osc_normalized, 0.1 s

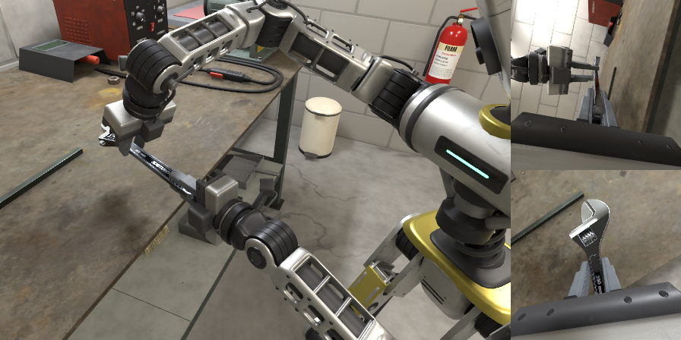R 554 -352 124, 20 -44 -88, -91 -42 0, 22. L 495 -228 114, 43 -90 1, 0 -1 -100, 10. Camera 592 266 502, -36 -73 -59, -91 40 7

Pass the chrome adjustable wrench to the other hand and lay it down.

[0.000, 0.000, 0.000, 0.000, 0.000, 0.000, 1.00, 0.000, 0.000, 0.000, 0.000, 0.000, 0.000, 1.00]
